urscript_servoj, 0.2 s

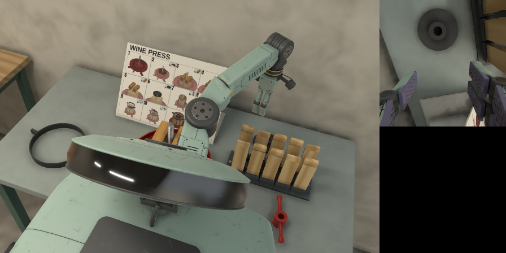R joints -13 107 91 43 78 102 72, 888 -107 193, 0 0 -100, -98 22 0, 64. Torso joints 618. Base. Camera -132 -113 1068, 67 18 -72, 32 -95 6
servoj([-0.2278, 1.8595, 1.5813, 0.7468, 1.3614, 1.7786, 1.2546])
rq_move(118)
set_torso([0.618])
set_base([0.000, 0.000, 0.0000])

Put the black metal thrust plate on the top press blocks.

servoj([-0.2206, 1.7911, 1.6037, 0.8126, 1.3846, 1.7017, 1.2109])
